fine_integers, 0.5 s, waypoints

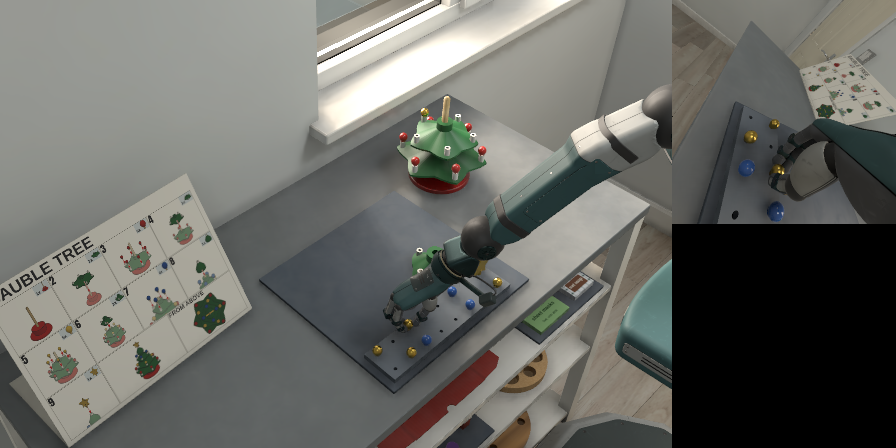R 434 416 42, 10 -6 -99, 56 83 0, 10, tips 15 35 124, 24 60 125, 6 60 125. Camera -146 1190 1195, 52 -52 -68, -71 -71 0
43387,41639,4242,8776,28942,-475,1034,1535,3472,12359,2407,6017,12502,619,5995,12475

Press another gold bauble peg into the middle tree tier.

48514,35514,8891,10786,28314,-678,0,1625,4896,11873,2212,5321,12304,584,5239,12173
